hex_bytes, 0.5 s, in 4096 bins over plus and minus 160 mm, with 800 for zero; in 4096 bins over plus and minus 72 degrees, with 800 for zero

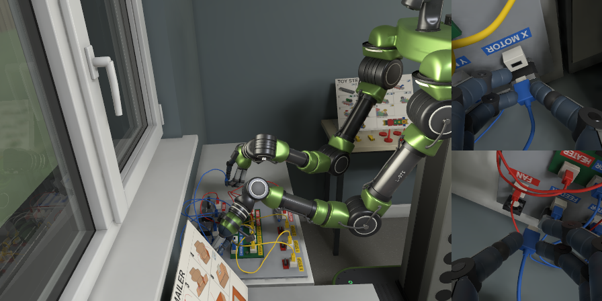R -42 716 1227, -49 86 13, 32 32 -89, 14, tips 0 -12 145, 12 23 146, -12 15 145. L -98 799 924, -51 86 -4, -40 -28 -87, 14, tips 0 12 145, 12 -23 146, -12 -15 144. Base. Camera 877, -3 44 90, 100 8 0

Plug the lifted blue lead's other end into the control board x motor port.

7C68177F57FC7F580DFFF80080080080080080080080080082F7DF85A800800800FEF800800800800800800800800800800800800
